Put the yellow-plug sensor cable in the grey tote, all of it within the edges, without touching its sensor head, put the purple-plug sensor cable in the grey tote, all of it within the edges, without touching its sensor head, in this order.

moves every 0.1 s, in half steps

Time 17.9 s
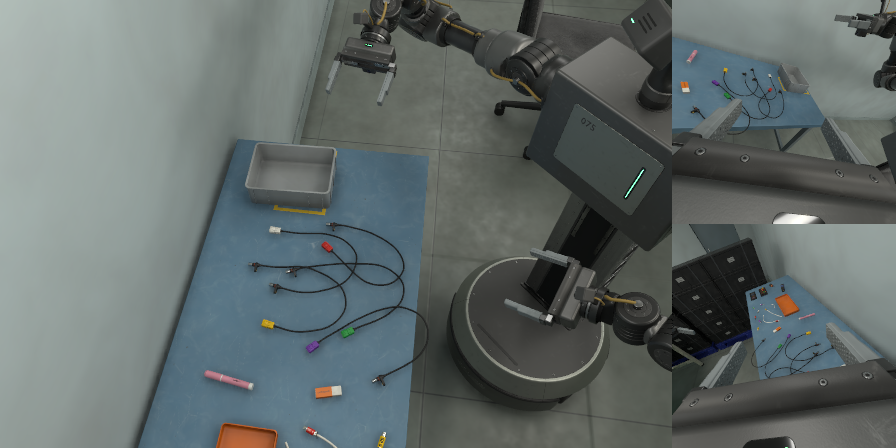C556 R503718484466533412407504538110e549740580 L583751389423530556552478583110e681754313

R500500500500500500496
R501516494502498500500
R503540486504496500489
R505572476506494499500
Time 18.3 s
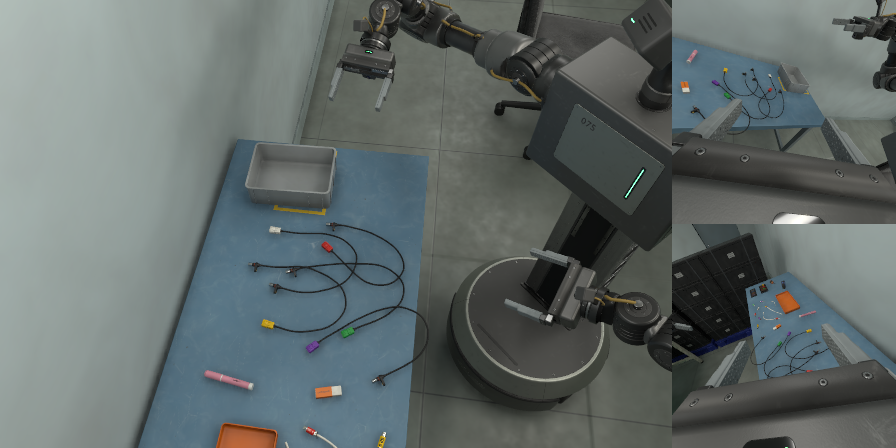C556 R503724482467535412407503536099e550741580 L583751389423530556552478583110e681754313

R505596468508492499493
R506610462510490499500
R506612460510490501491
R504610458512490499500
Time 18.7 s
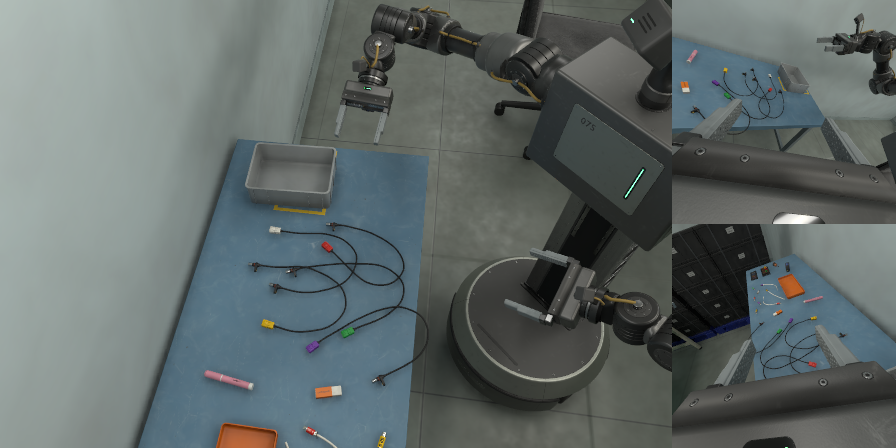C556 R504746474473541413404501530083e551748579 L583751389423530556551478583110e681754313

R501610454514488499490
R497604449516486500500
R495592449518486500500e458470475
R491584453520486500488e449496454
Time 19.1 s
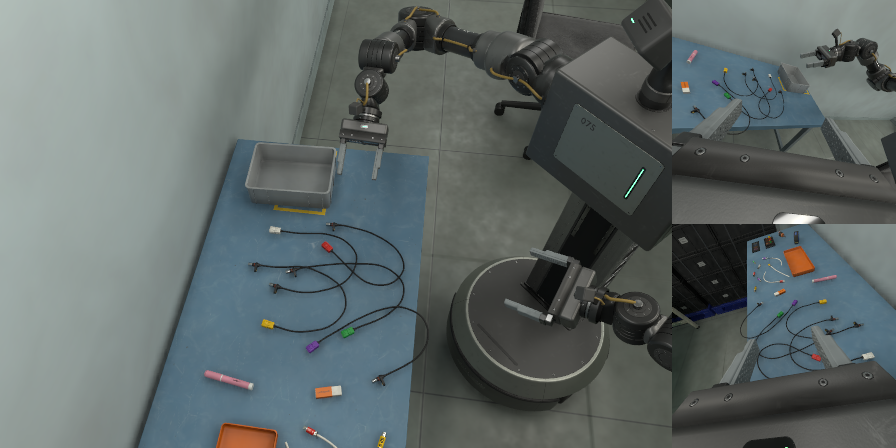C556 R504766464482552416402499520066e546745576 L583751389423530556551478583110e681754313

R487574452522486500500e445542428
R487570448522484498500e443560408
R486568442526484499489
R483572434530480499500e434528384
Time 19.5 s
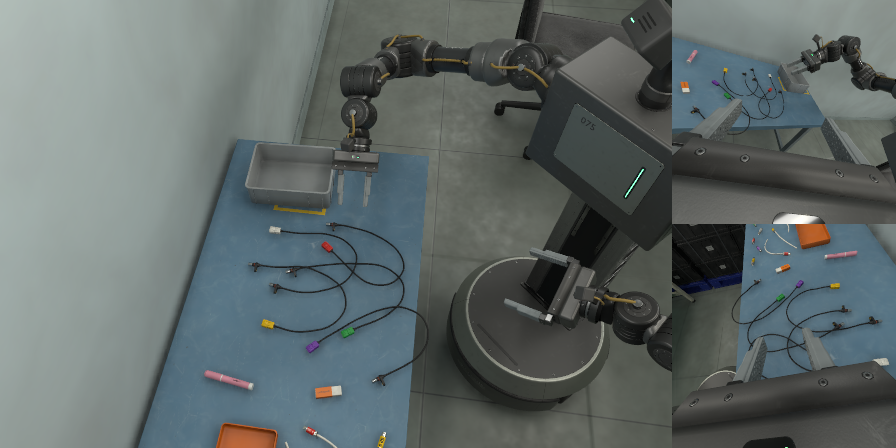C556 R501781453492565425400497508050e535754559 L583751389423530556551478583110e681754313

R480572427532478501489e430500382
R478570427534478502500e434476384
R479570429534480500489e438460381
R479570431534480500500e447456376
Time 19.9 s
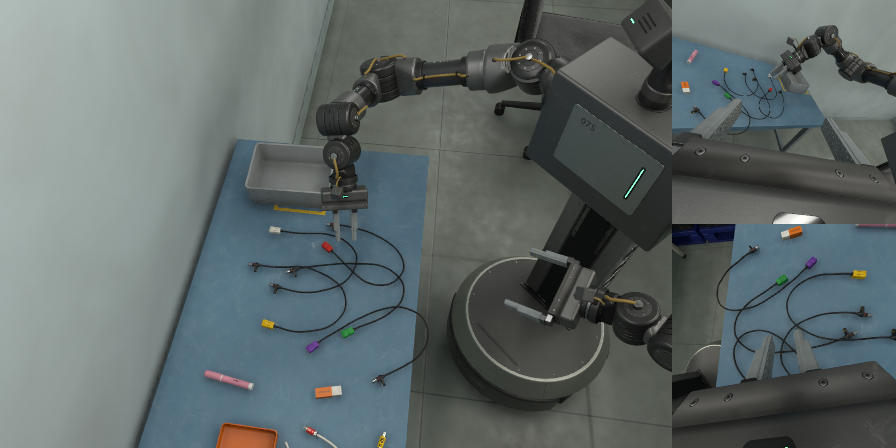C556 R496796438503581442400498492028e521751535 L583751389423530556551478583110e681754313

R481572434532480501493e461460379
R484572438526484501500e474472385
R490572447520490500500e488492400
R497572455512494501500
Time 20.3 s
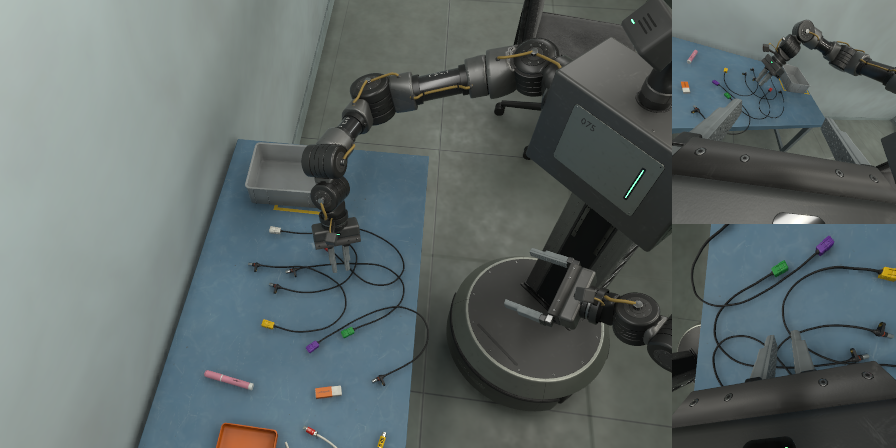C556 R493811426509590457402500481021e515746511 L583751389423530556551478583110e681754313

R502568464
R505560472
R504544480
R503524490500500500500
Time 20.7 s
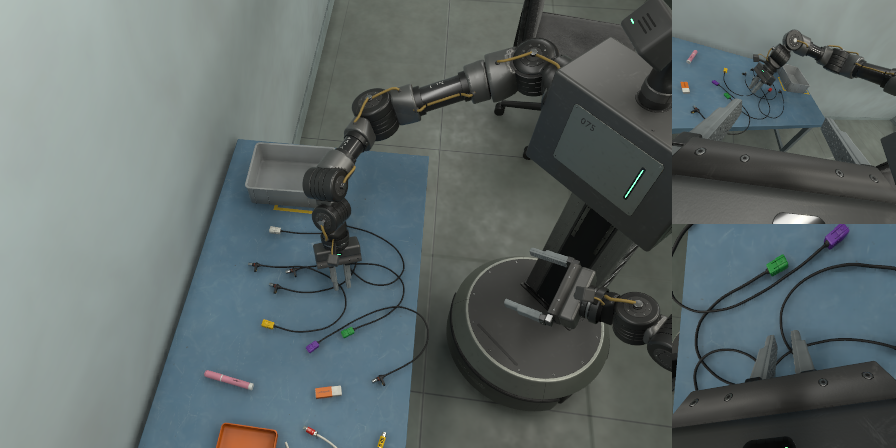C556 R494822421509590458402500480021e517751502 L583751389423530556552478583110e681754313

hold
hold
hold
R502502500
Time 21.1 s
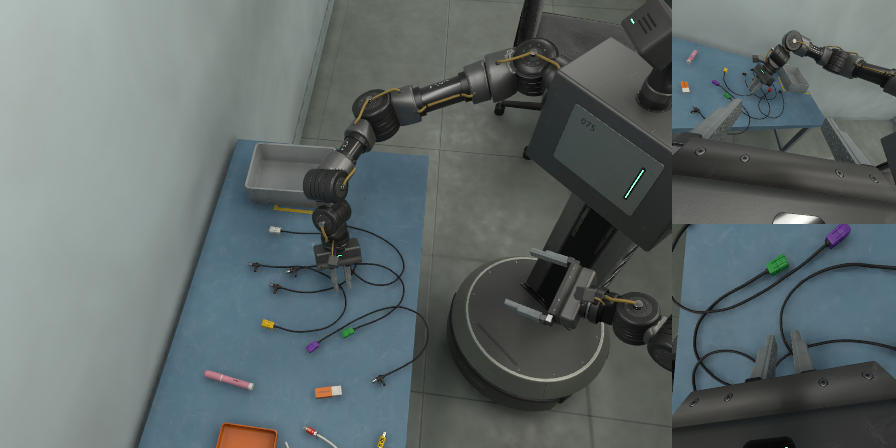C556 R494822420509590458402500480021e517751502 L583751389423530556552478583110e681754313

R502506498
R502508496
R504510496
R504512496
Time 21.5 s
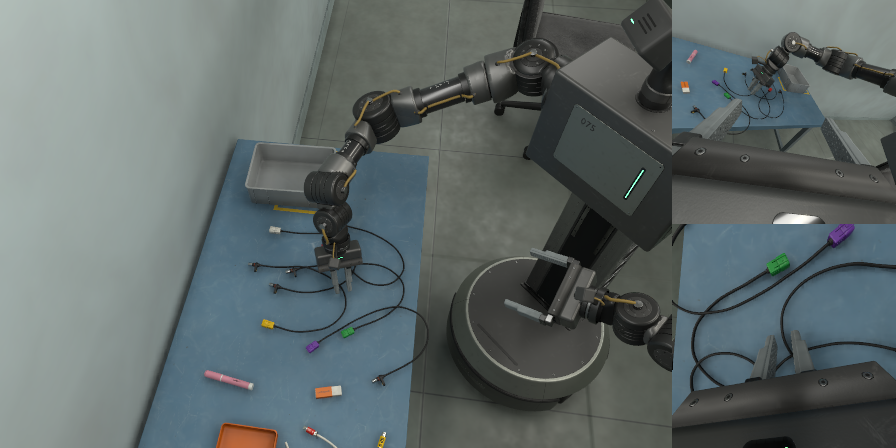C556 R494824420509590458402500480021e517752501 L583751389423530556552478583110e681754313

R502512496
R502510496
R502510496
R502510496
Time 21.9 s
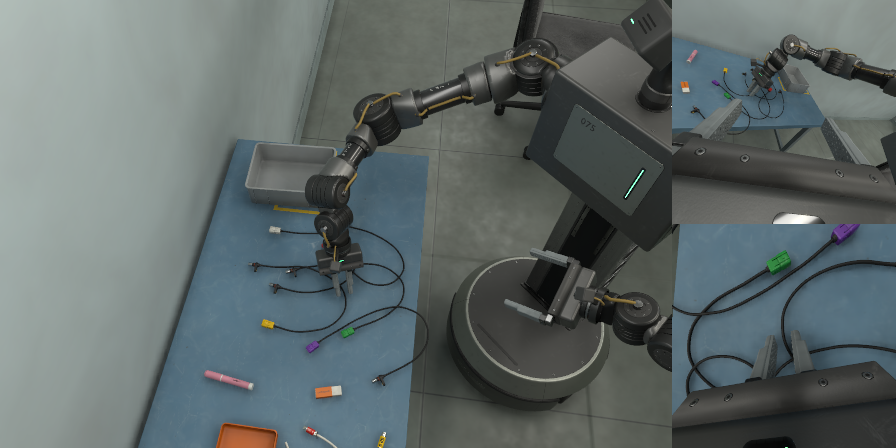C556 R495826419509590458402500480021e518753501 L583751389423530556552478583110e681754313

R501508494
R501508494
R500508496
R502510496
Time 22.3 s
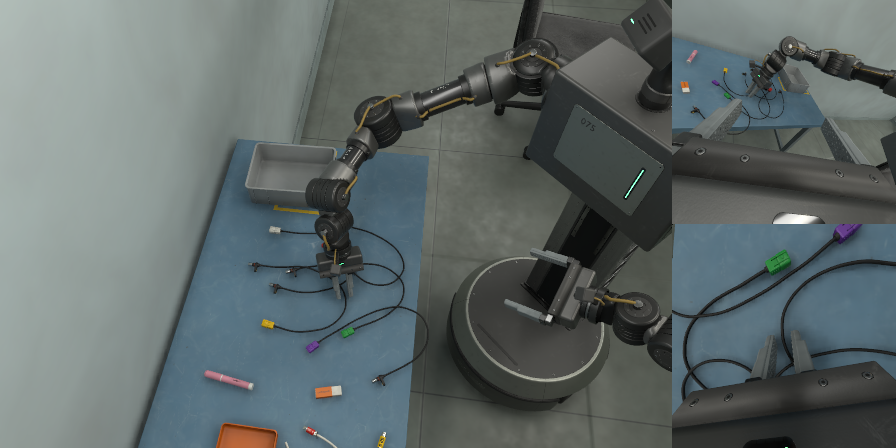C556 R495828418509590458402500480021e518754499 L583751389423530556552478583110e681754313

R500510496
R500510496
R500500500
hold
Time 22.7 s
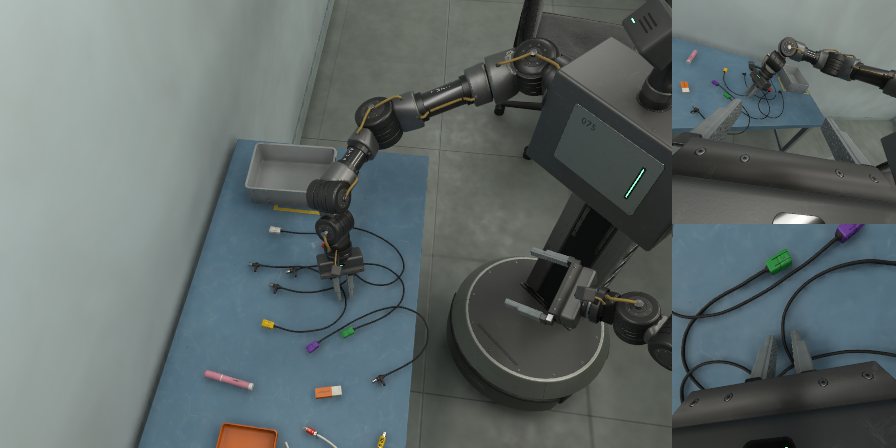C556 R495829418509590458402500480021e518754498 L584751389423530556552478583110e681754313

hold
hold
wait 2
R500500500500500500479
hold
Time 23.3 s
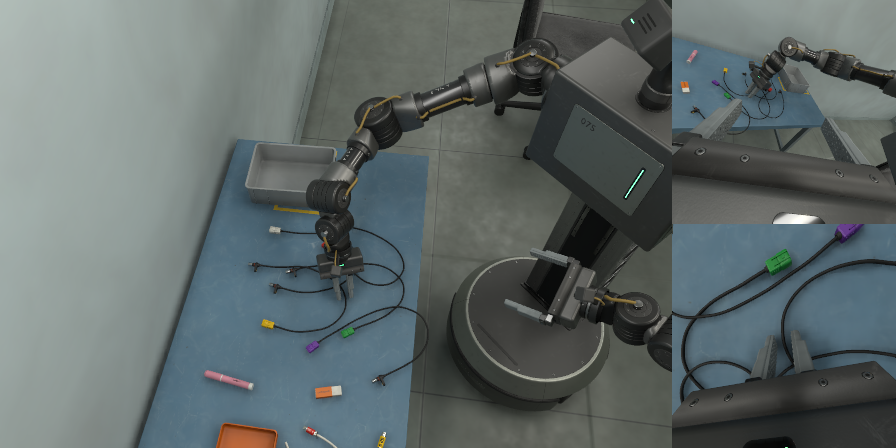C556 R495829418509590458402500480018e518754499 L583751389423530556552478583110e681754313

hold
hold
R500500500
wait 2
R500478500
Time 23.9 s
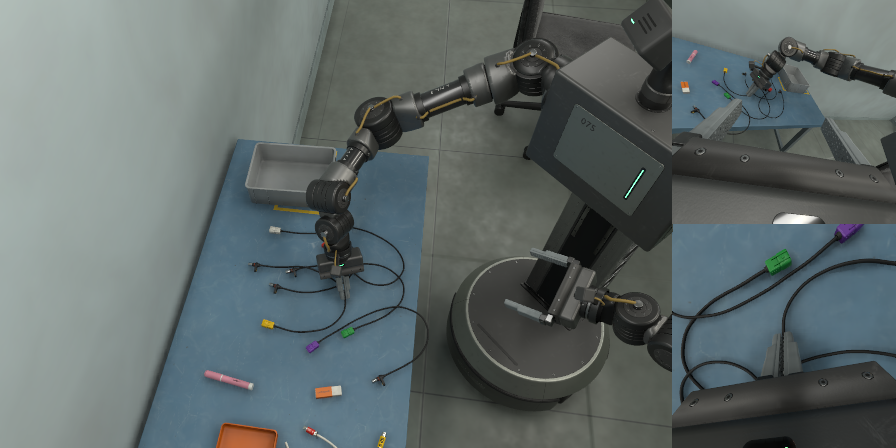C556 R495829418509590458402500480003e518754499 L583751389423530556552478583110e681754313

R494454501
R475432505500504504500
R455424509499508506500
R436416515501512508500
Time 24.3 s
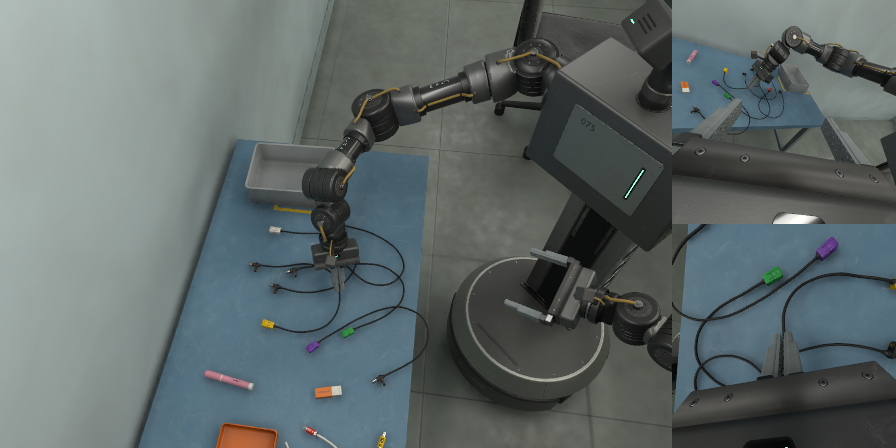C556 R490817419505590457402498483003e516748501 L583751389423530556552478583110e681754313

R426416518501512508500
R422414518501514510500
R422414516499514510500
R424410516499514510500
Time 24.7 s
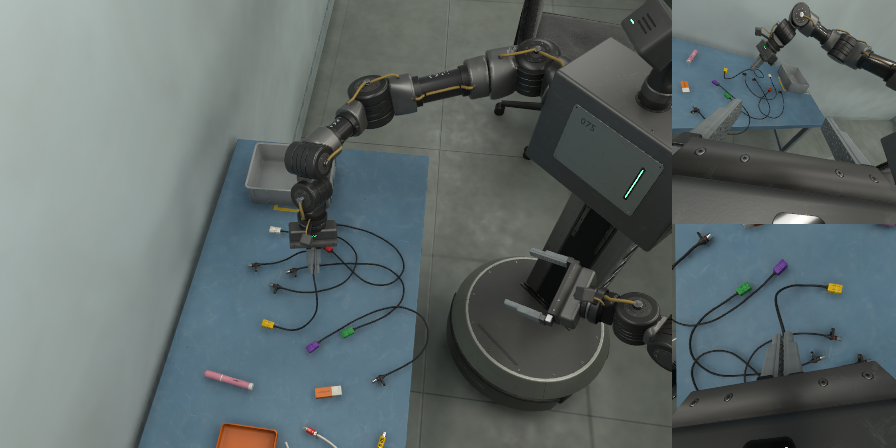C556 R475799422496590457401491492003e513736500 L583751389423530556552478583110e681754313

R428410516501514510500
R434404515501516512500
R440400512501516514500e496428496
R447394510501516514500
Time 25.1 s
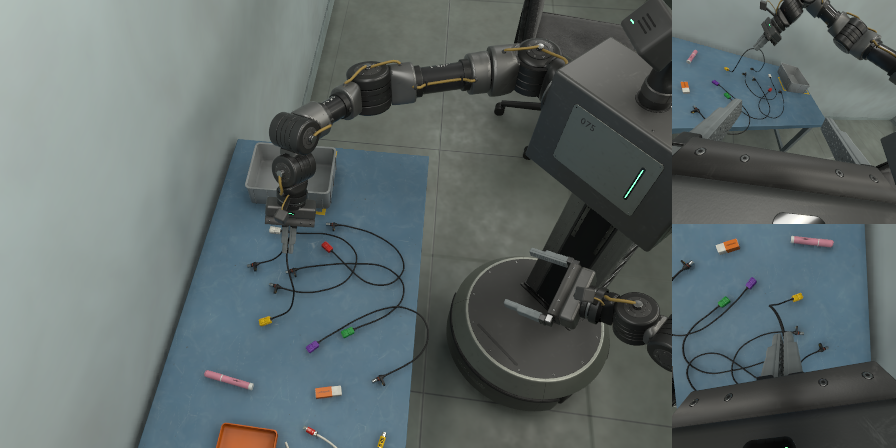C556 R461780426484590459401484502003e512723499 L583751389423530556552478583110e681754313

R453390511501518514500e503422494
R461390510499518512500e505426492
R465388508499518512500e509422491
R467390509501518514500e513424489
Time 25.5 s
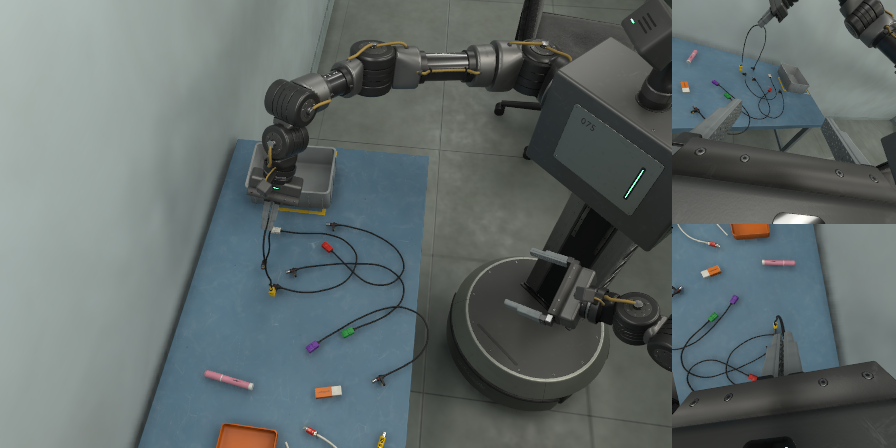C556 R452757428472587461404475515003e513707497 L583751389423530556552478583110e681754313

R469390509501518514500e516422482
R469392507501518512500e523426472
R471402507501516512500
R477424506501512510500
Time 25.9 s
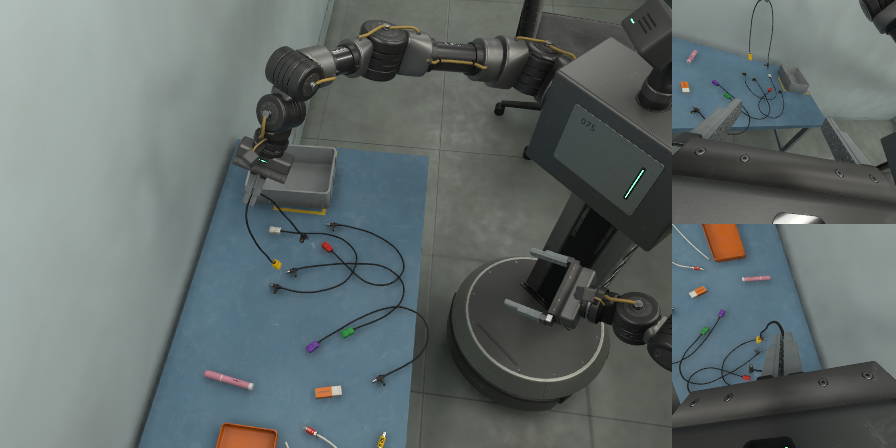C556 R446736429459584465409467526003e517692492 L583750389423530556552478583110e681754313

R483446504499510508500
R492472503
hold
R500500500
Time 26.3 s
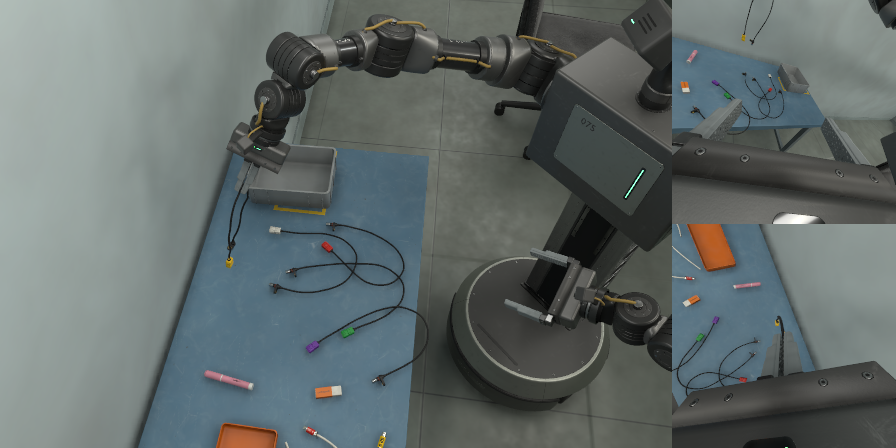C556 R444728430455583467412464530003e519688490 L583751389423530556552478583110e681754313

hold
hold
hold
hold
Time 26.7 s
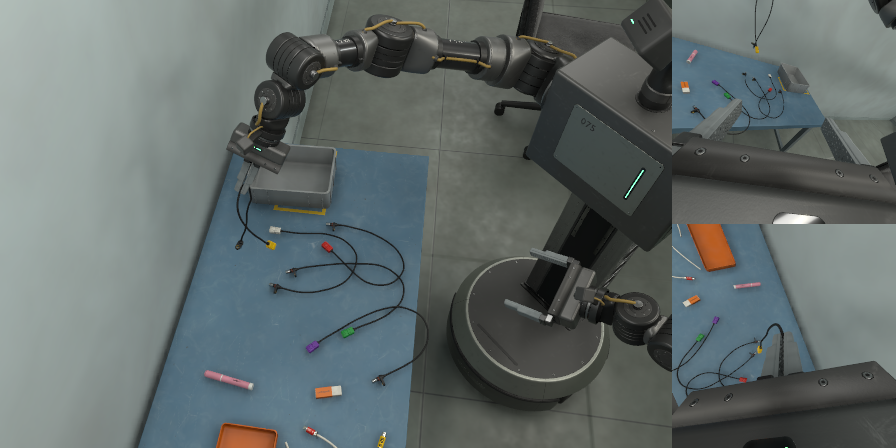C556 R444728430455583467412464530003e519688490 L583751389423530556552478583110e681754313

hold
hold
hold
hold
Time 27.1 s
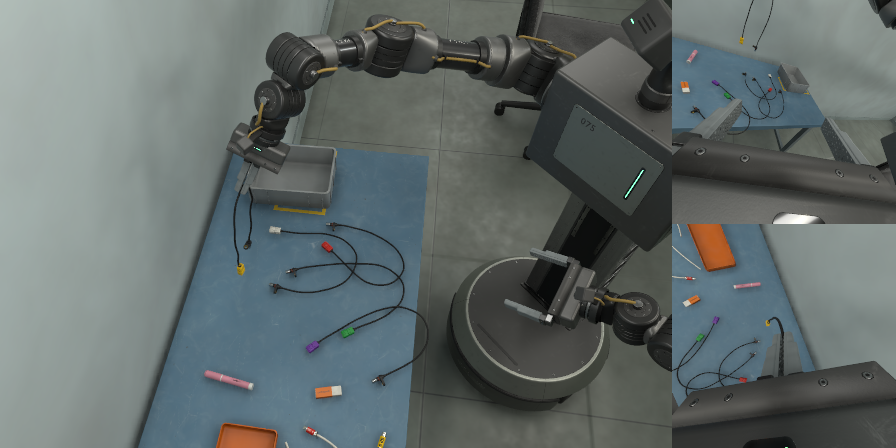C556 R444728430455583467412464530003e519688490 L583751389423530556552478583110e681754313

hold
hold
hold
hold
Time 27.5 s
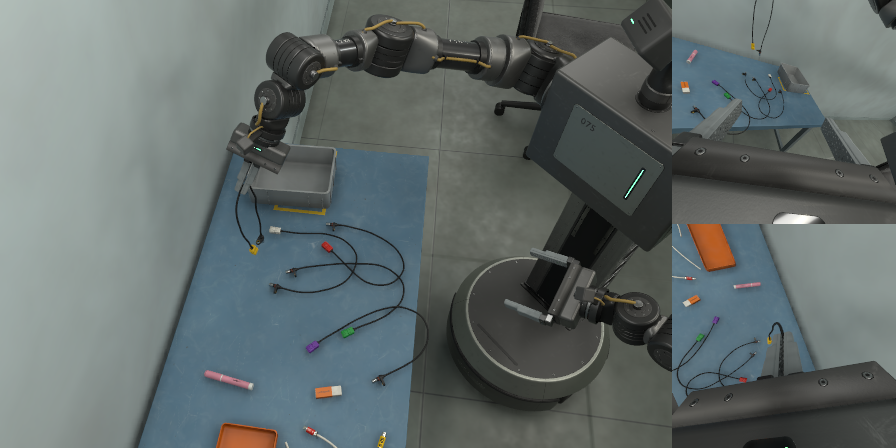C556 R444728430455583467412464530003e519688490 L583751389423530556552478583110e681754313

hold
hold
hold
hold
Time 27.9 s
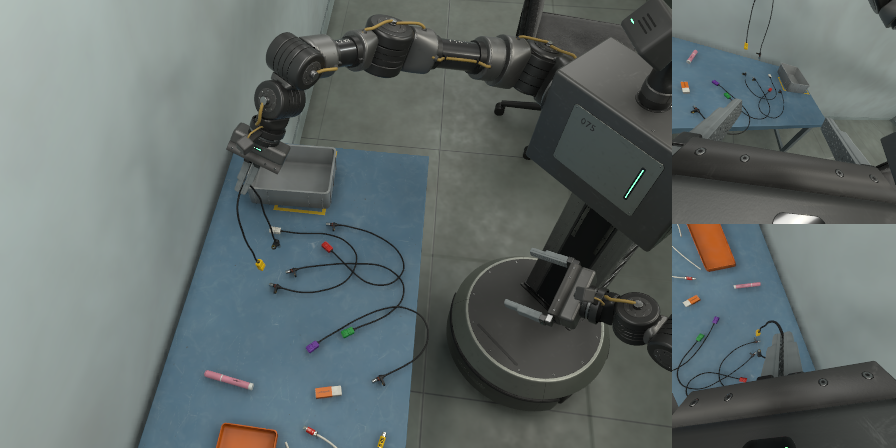C556 R444728430455583467412464530003e519688490 L583751389423530556552478583110e681754313

hold
hold
hold
hold
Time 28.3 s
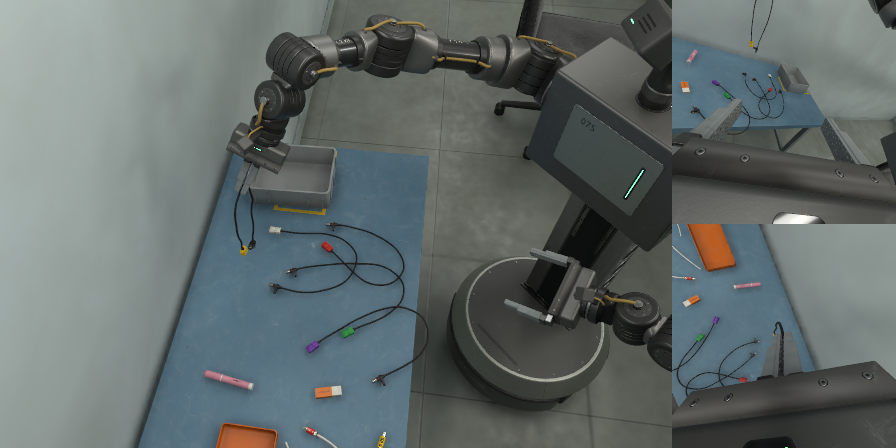C556 R444728430455583467412464530003e519688490 L583751389423530556552478583110e681754313

hold
hold
hold
hold
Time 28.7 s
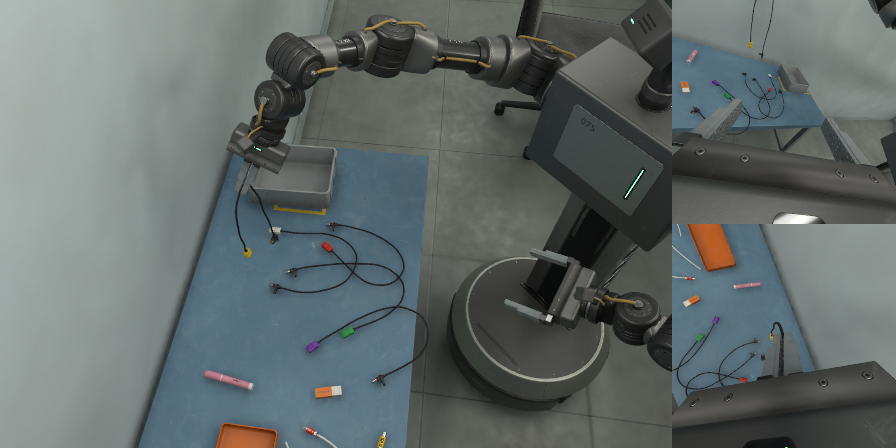C556 R444728430455583467412464530003e519688490 L583751389423530556552478583110e681754313

hold
hold
hold
hold
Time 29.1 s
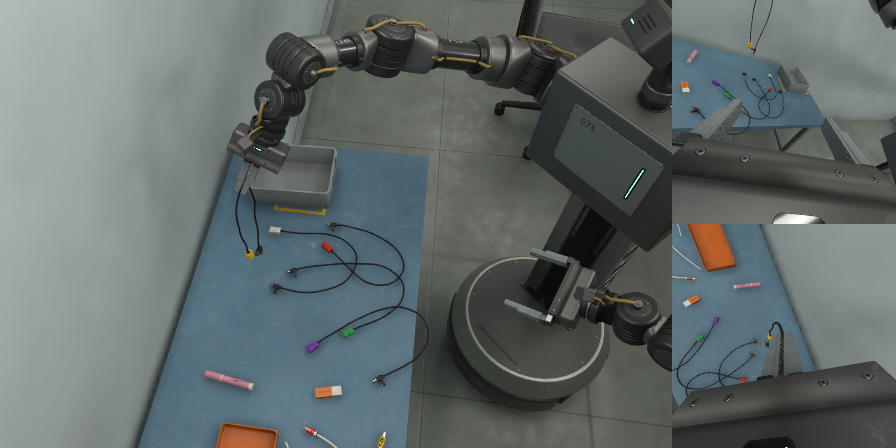C556 R444728430455583467412464530003e519688490 L583751389423530556552478583110e681754313

hold
hold
hold
hold
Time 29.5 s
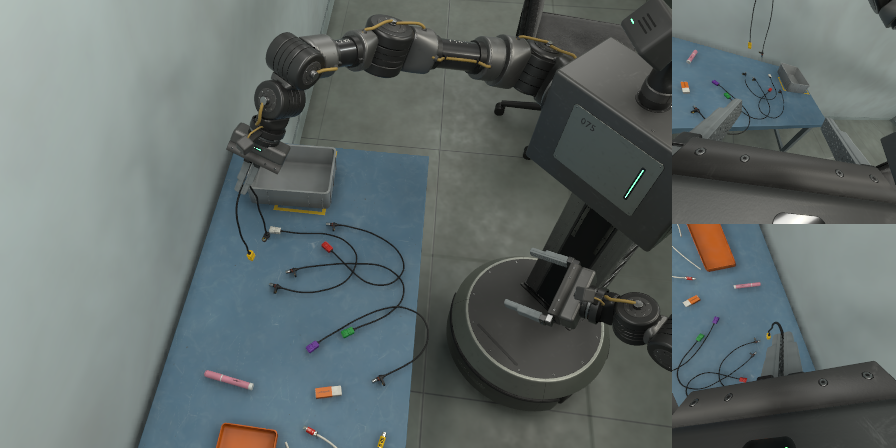C556 R444728430455583467412464530003e519688490 L583751389423530556552478583110e681754313

hold
hold
hold
hold
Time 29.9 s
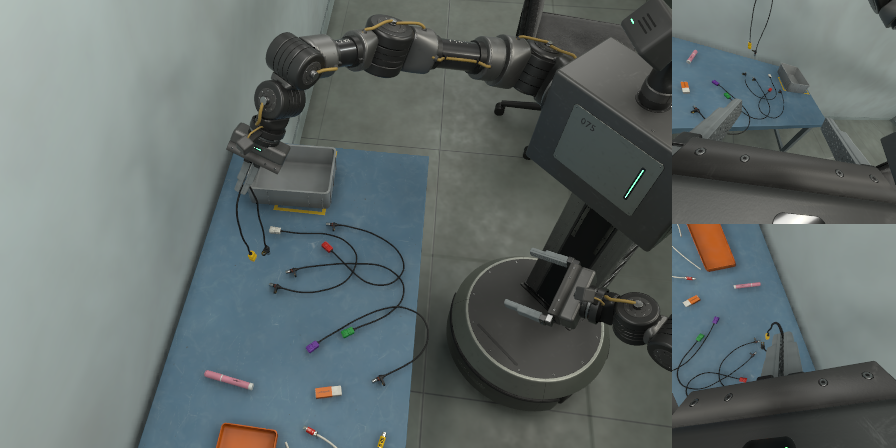C556 R444728430455583467412464530003e519688490 L583751389423530556552478583110e681754313

hold
hold
hold
hold
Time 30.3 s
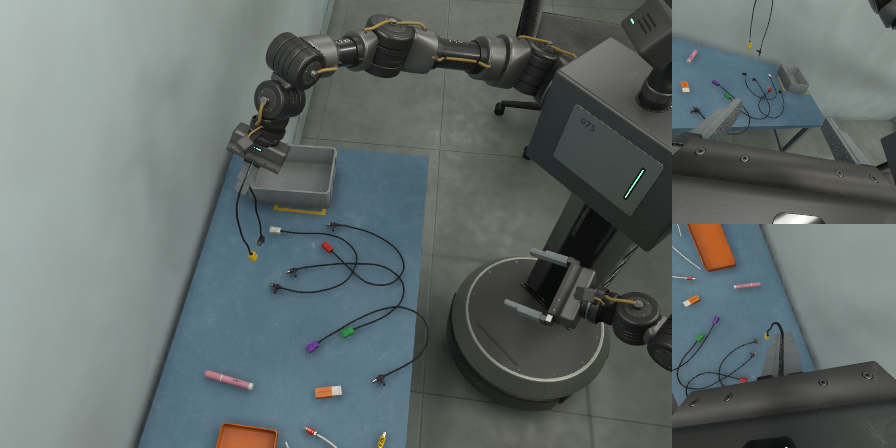C556 R444728430455583467412464530003e519688490 L583751389423530556552478583110e681754313

hold
hold
hold
hold
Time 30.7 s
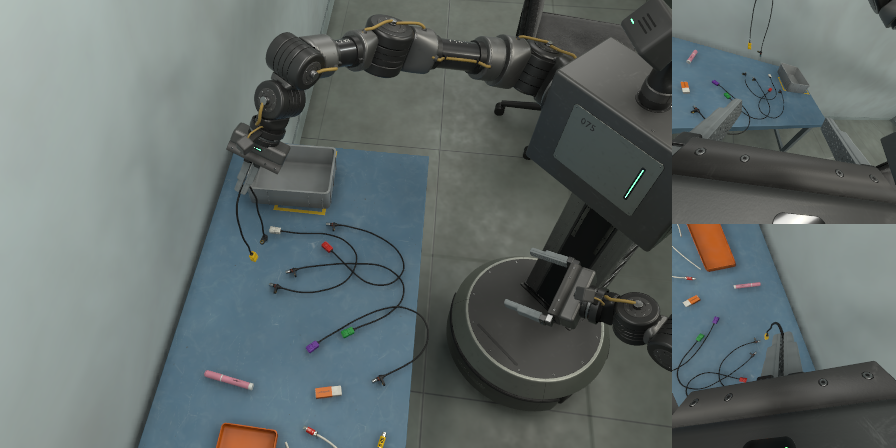C556 R444728430455583467412464530003e519688490 L583751389423530556552478583110e681754313

hold
hold
hold
hold
